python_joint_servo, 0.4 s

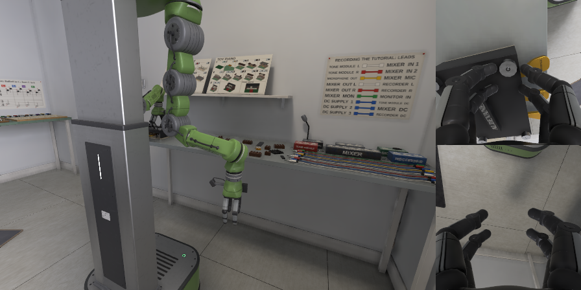R joints 101 -11 -11 106 149 102 35, 36 -435 660, 0 0 -100, 98 22 0, 60, tips 18 -38 147, 18 38 147, -18 38 147, -18 -38 147. L joints 16 4 35 73 120 142 91, 508 340 867, 1 7 -100, -97 26 1, 34, tips 19 25 147, 18 -25 147, -18 -25 146, -18 25 147. Torso joints 727. Base. Camera -608 -677 1107, 87 42 -24, 44 -90 2
right.servo_j([1.761, -0.185, -0.187, 1.842, 2.595, 1.772, 0.613])
right.gripper.move(0.060)
right.move_thumb(0.018, -0.038, 0.147)
right.move_index(0.018, 0.038, 0.147)
right.move_middle(-0.018, 0.038, 0.147)
right.move_ring(-0.018, -0.038, 0.147)
left.servo_j([0.286, 0.071, 0.607, 1.278, 2.102, 2.485, 1.597])
left.gripper.move(0.034)
left.move_thumb(0.019, 0.025, 0.147)
left.move_index(0.018, -0.025, 0.147)
left.move_middle(-0.018, -0.025, 0.146)
left.move_ring(-0.018, 0.025, 0.147)
torso.move(0.727)
base.move(0.000, 0.000, 0.000)

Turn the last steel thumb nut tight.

right.move_thumb(0.018, -0.039, 0.147)
left.servo_j([0.286, 0.117, 0.504, 1.356, 1.939, 2.678, 2.364])
left.move_ring(-0.018, 0.024, 0.147)
